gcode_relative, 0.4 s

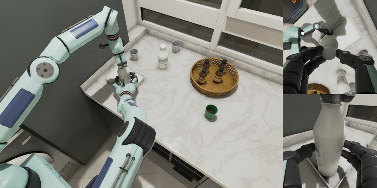R 799 245 103, 69 67 -27, 70 -72 1, 66, tips 0 -48 177, 15 42 178, -15 41 177. L 806 254 226, 2 -1 -100, 57 82 1, 26, tips 0 25 176, 15 -25 178, -15 -21 177. Camera 336 -329 934, 41 40 -82, 60 -80 -10

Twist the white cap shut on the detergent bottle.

T1 G91 G1 X0.0 Y-0.1 Z0.0 A0.0 B0.0 C0.0 S51.8
T2 G91 G1 X-0.3 Y-0.3 Z0.3 A-0.1 B0.2 C1.0 S10.7
